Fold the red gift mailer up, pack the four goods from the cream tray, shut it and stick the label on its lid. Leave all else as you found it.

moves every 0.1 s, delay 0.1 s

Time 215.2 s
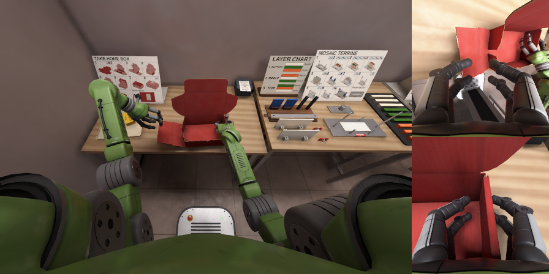C557 R527671385498561579600497505035t518475647i518525646m482526647r482474647e546631260 L440635361541590513591458502030t519523646i518477647m482476647r482523646e437600282 E500557

R501491499r500501500e500499499 L556505505496507515500e528502511
R500491499e500498500 L555509507497505512500e527499511
R500493499 L553514507498505511500e527496510
R500493500 L553515508498505510500e527495514
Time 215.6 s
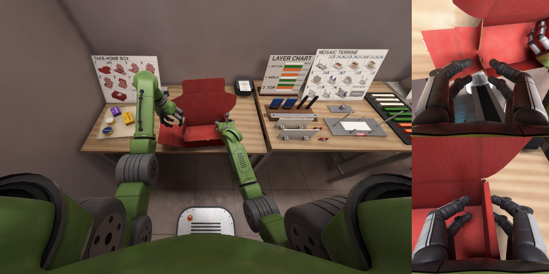C557 R527667385497560580600498505035t518475647i518525646m482526647r482475647e546631259 L463638364521598505598479495030t519523646i518477647m482476647r482523646e449600286 E500557

R500496499 L553517508498504510500e528496516
R500498499 L549519507499504509500
L535526505499503506500
L520535503500501503500
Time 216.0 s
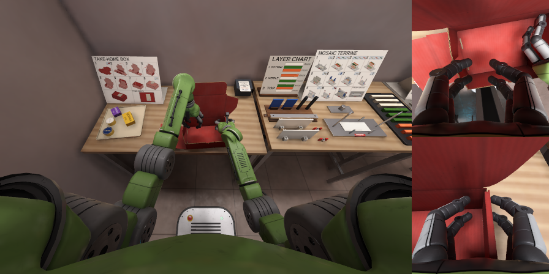C557 R527666385497560580600498505035t518475647i518525646m482526647r482475647e546630259 L484647367506600500599494489030t519523646i518477647m482476647r482523646e461599292 E500557

L508539501501500501500
L501540499
L498539498
L498537499
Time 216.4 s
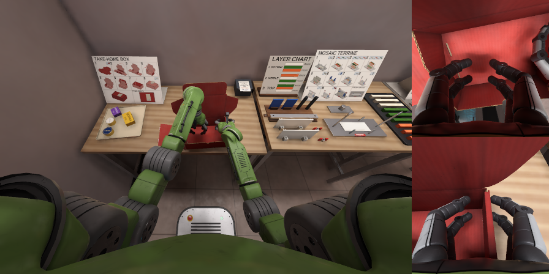C557 R527666385497560580600498505035t518475647i518525646m482526647r482475647e546630259 L488664368504600500599496488030t519523646i518477647m482476647r482523646e464605294 E500557

L498528499
L499519499
L499514499
L499512499
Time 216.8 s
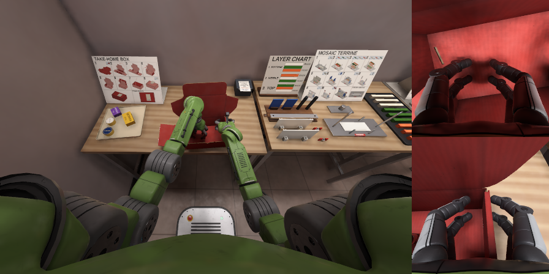C557 R527666385497560580600498505035t518475647i518525646m482526647r482475647e546630259 L488675368504600500599496489030t519523646i518477646m482477646r482523646e464610293 E500557

hold
L500510498
Li500498501m500498502e499506500
Lr500499500
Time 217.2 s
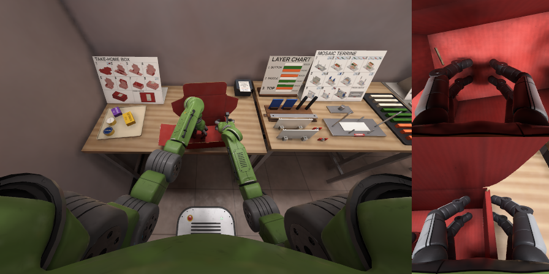C557 R527666385497560580600498505035t518475647i518525646m482526647r482475647e546630260 L488676369503600501599497489029t519523646i518479646m482478645r482523646e464610295 E500557

Li500497502
Lm500497503r500499501
hold
R502501499 Li500496502m500497503
R505501496500501500500 Li500496502m500497503
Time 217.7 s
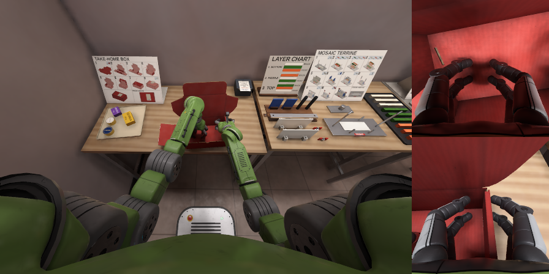C557 R527666385497560580600498505035t518475647i518525646m482526647r482475647e546630261 L488675369503600501599497489029t519523646i518478646m482478646r482523647e464610295 E500557

R506501494
R507501494500502500500 Li500496502m500496503
R506503496
R502507498 Li500495502m500496503
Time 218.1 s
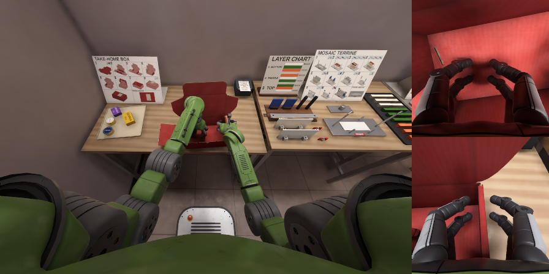C557 R530666383499560580600498503035t518475647i518525646m482526647r482475647e546631258 L488675369503600501599497489029t519523646i518478646m482478646r482523647e464610295 E500557

R500509500
R500509501
R500512500 Lm500495503
R500515500 Li500495502
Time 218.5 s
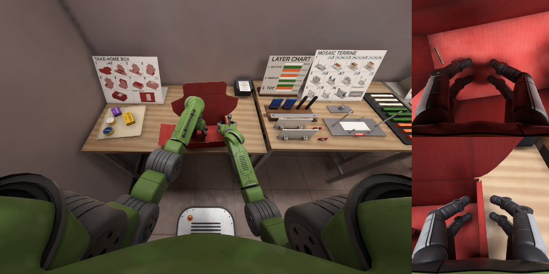C557 R530668383499560580600498503035t518475647i518525646m482526647r482475647e547631258 L488675369503600501599497488029t519523646i518478647m482478646r482523647e464610295 E500557

R500519500 L499511499
R501522501
R502523501 Li500495501m500495503
hold
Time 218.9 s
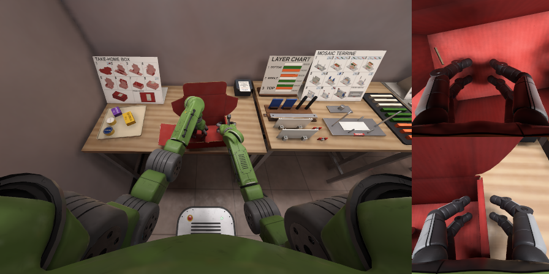C557 R530670383499563578600498503035t518475647i518525646m482526647r482475647e546631260 L488675370503600502599497488030t519523646i518477647m482477647r482523647e464610296 E500557

hold
Li500495501
Lm500494503
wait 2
R502506502t500501500i500499500m500498499r500502499 L499494497
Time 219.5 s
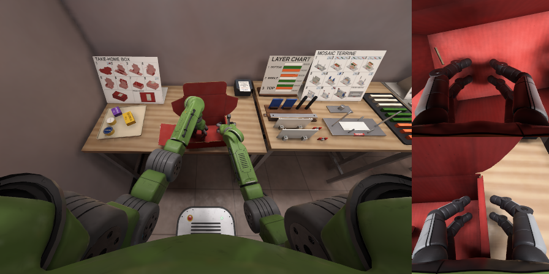C557 R530670383499564576600498503035t518475647i518525646m482526647r482475647e546631261 L488675370503600502599497488031t519523646i518476647m482478647r482523647e464610296 E500557

R502493501506499501500t500505499i500493499m500492498r500508498 L500477495
R501478501505499501500t500502500i500498500m500498500r500502500 L501462496500500499500i500501499m500499500
R500465498501499501500t500503499i500496499m500496499r500505499 L499458493500500499500i500504499m500503498
R499457495495497500500t500499501i500501501m500502501r500497501e500493501 L491459490500499497500m500504498e493488495
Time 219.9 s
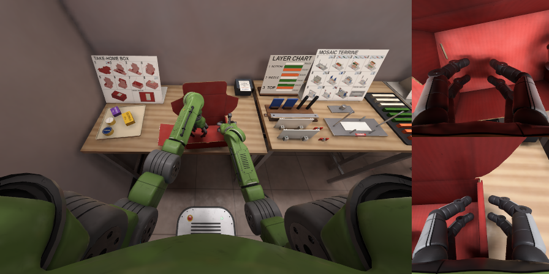C557 R530664381498564577600499504028t518478646i518522646m482521646r482479646e546629257 L488664366504600501599496488034t519523646i518474647m482473649r482523647e463605290 E500557

R497459494489495499500e497484520 L480462490500498495500m500503498e494496498
R490473493481488496500 L466471491501497491500
R483489491476480492500 L454479492502496488500
R479499489474475490500 L450483490501495488500
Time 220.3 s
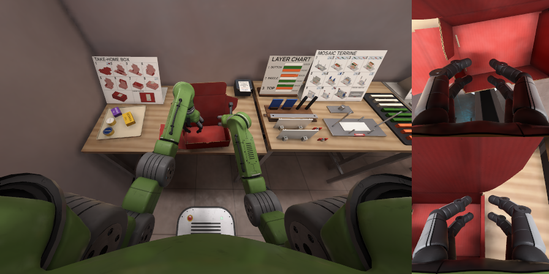C557 R528652380493575565599498514030t518477647i518523647m482522646r482478647e545624265 L480651364512599503599489491031t519523646i518476647m482477647r482523647e458606288 E500557

R478500488474474489500 L450482490501495488500
R478501488474474489500 L451483490502495487500
R479504488475475490500 L451485490502495487500
R481515489477478491500 L451492492502495487500e477499496
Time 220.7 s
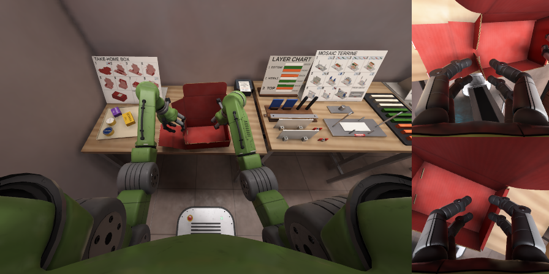C557 R519653373489595529586495551030t518477647i518523647m482523647r482477647e541612282 L460644360530595508595470497031t519523646i518477647m482477647r482523647e447604280 E500557

R484526491481482493500 L452498494502495486500e476502499
R491534494489489496500 L453503496502495486500
R497538497 L457508497502495487500
R501535498 L473517497501496491500
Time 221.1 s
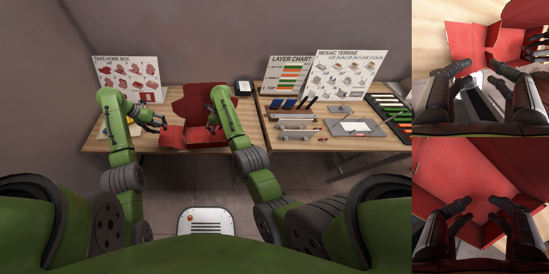C557 R513663369496600500570503572030t518477647i518523647m482523647r482477647e536606295 L439641357548586514587451503031t519523646i518477647m482477647r482523647e437604278 E500557

R502528498 L490522498501498495500
R502520499 L499516499
R502514499
R500510498
